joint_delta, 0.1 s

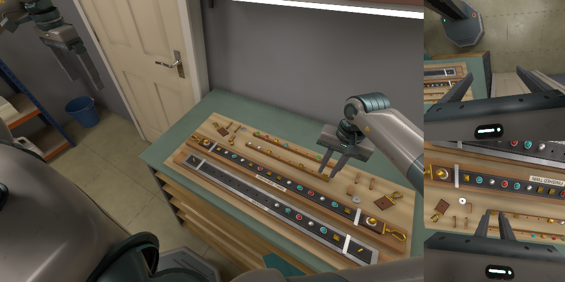R joints 79 56 -81 98 -95 91 -135, 609 -377 71, -1 1 -100, 7 100 1, 25. L joints 119 73 -84 124 -63 112 -123, 402 397 334, 0 0 -100, 0 100 0, 128. Torso joints 712. Base. Camera 118 -285 666, 54 39 -74, 51 -86 -8

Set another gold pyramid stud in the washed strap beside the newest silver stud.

R494495498483489490488500 B500500500
